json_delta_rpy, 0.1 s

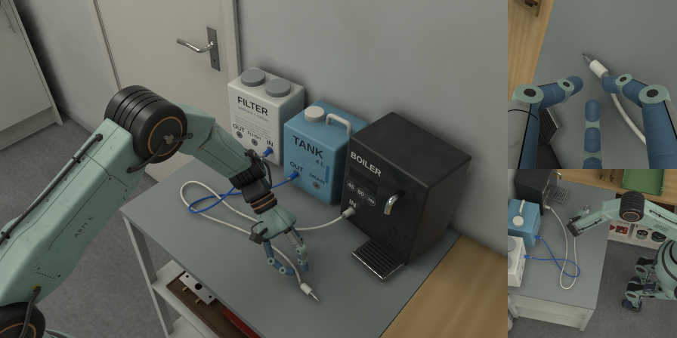R 530 -39 52, 7 -72 -69, -7 69 -73, 25, tips 0 -21 147, 18 10 147, -18 10 147. Camera 132 -526 943, 38 63 -68, 83 -55 -4

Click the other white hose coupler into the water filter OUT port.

{"arm": {"position": {"x": -0.3, "y": -0.5, "z": -0.7}, "rotation": {"roll": 0.2, "pitch": -0.1, "yaw": -0.5}}}
